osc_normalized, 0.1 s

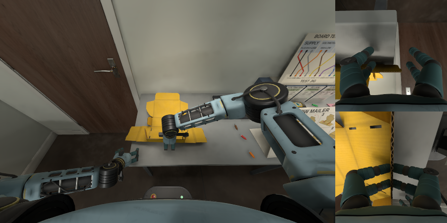R 386 -9 847, 11 0 -99, -99 2 -11, 0, tips 19 -6 108, 19 7 108, -19 7 108, -19 -6 108. L 335 220 802, 62 -1 -79, 1 100 0, 72, tips 19 45 131, 19 -44 132, -19 -44 131, -19 44 131. Base. Head 0 52. Camera 128 2 1454, 62 0 -79, 0 -100 0

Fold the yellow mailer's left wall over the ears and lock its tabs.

[0.000, -0.001, 0.003, 0.000, 0.000, 0.000, 1.00, 0.000, 0.000, 0.000, 0.000, 0.000, 0.000, 0.000, 0.000, 0.000, 0.000, 0.000, 0.000, 0.067, -0.003, 0.000, 0.000, 0.000, 0.000, -0.30, 0.000, 0.000, 0.000, 0.000, 0.000, 0.000, 0.000, 0.000, 0.000, 0.000, 0.000, 0.000, 0.000, 0.000, 0.000, 0.000, 0.000]
